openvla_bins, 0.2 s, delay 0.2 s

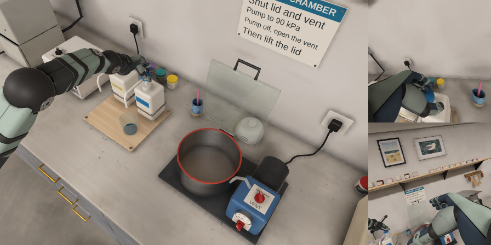R -134 217 369, -16 -57 80, 94 -33 -5, 81, tips 13 -10 103, 18 89 104, 3 90 105, -11 90 102. L -126 -174 996, 52 48 71, 8 80 -60, 39, tips 13 -14 104, 18 -65 105, 3 -65 105, -13 -66 104. Camera 936, 2 -61 -79

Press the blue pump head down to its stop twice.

128 128 128 128 128 128 255 128 128 128 128 128 128 128 128 128 128 128 128 128 133 135 128 128 128 124 128 128 128 128 128 128 128 128 128 128 128 128
